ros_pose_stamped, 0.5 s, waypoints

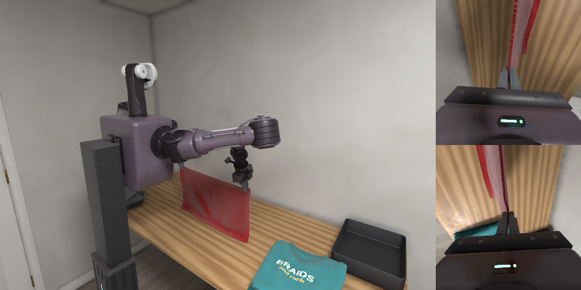R 453 -260 296, 30 0 -95, 95 0 30, 3. L 453 227 296, 31 0 -95, -95 -1 -31, 3. Base. Camera -413 -844 779, 73 64 -24, 66 -75 0
right_pose: {position: {x: 0.4531, y: -0.2595, z: 0.2958}, orientation: {x: 0.698, y: 0.699, z: 0.107, w: 0.110}}
right_gripper: {position: 0.0028}
left_pose: {position: {x: 0.4529, y: 0.2271, z: 0.2961}, orientation: {x: -0.700, y: 0.697, z: -0.111, w: 0.108}}
left_gripper: {position: 0.0029}
base: {forward: 0.0000, left: 0.0000, turn_left: 0.000}

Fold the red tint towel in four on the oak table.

right_pose: {position: {x: 0.4862, y: -0.2609, z: 0.2783}, orientation: {x: 0.700, y: 0.700, z: 0.097, w: 0.100}}
right_gripper: {position: 0.0005}
left_pose: {position: {x: 0.4873, y: 0.2270, z: 0.2791}, orientation: {x: -0.701, y: 0.699, z: -0.099, w: 0.100}}
left_gripper: {position: 0.0003}
base: {forward: 0.0000, left: -0.0001, turn_left: 0.000}
